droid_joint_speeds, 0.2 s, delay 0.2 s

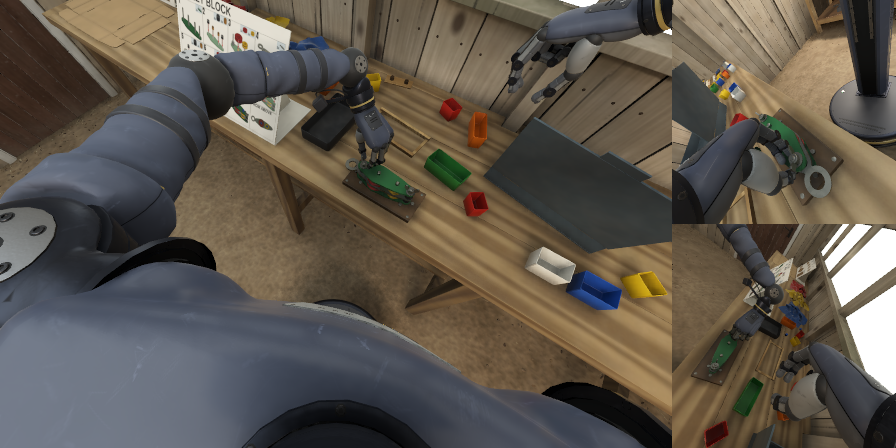R joints 87 46 -71 89 100 -72 -20, 580 -163 1182, 0 0 -100, 46 89 0, 24, tips 15 27 124, 23 66 126, 6 66 125, -10 40 66, -22 39 59. L joints 75 23 -95 60 122 -74 -96, 548 83 927, 0 -1 -100, 54 84 -1, 14, tips 13 -29 125, 23 -61 126, 6 -56 125, -10 -41 63, -22 -39 57. Torso joints 790. Base. Head 20 66. Camera 107 18 1478, 38 14 -91, 33 -94 0

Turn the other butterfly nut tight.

[0.00, 0.00, 0.00, 0.01, 0.00, 0.00, 0.01, 0.75, 0.000, 0.000, 0.000, 0.000, 0.000, 0.000, 0.000, 0.000, 0.000, 0.000, 0.000, 0.000, 0.000, 0.000, 0.000, -0.01, 0.09, 0.01, 0.13, -0.02, 0.15, 0.22, 0.79, -0.008, 0.033, 0.000, 0.005, -0.042, 0.000, 0.000, -0.047, 0.005, -0.002, 0.003, 0.006, 0.000, -0.001, 0.005, 0.000, 0.000, 0.000, 0.00, 0.00, 0.00]
